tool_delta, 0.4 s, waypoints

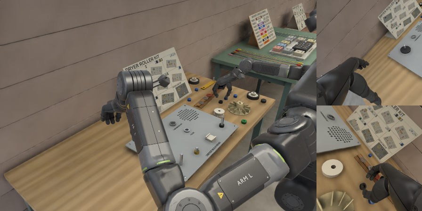R 359 723 1281, -1 100 0, -95 0 30, 35, tips 15 22 124, 24 72 125, 7 72 125, -10 40 66, -21 39 60. L -105 469 632, 0 100 0, 58 0 -81, 96, tips 15 12 123, 21 -106 124, 4 -106 125, -13 -107 122, -28 -104 102. Base. Camera 774, 0 52 85, 100 1 0

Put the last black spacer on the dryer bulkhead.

R496500504500499500499t500500500i500499500m500500500r500500499l500501499 L499500500500500500500 B500500500
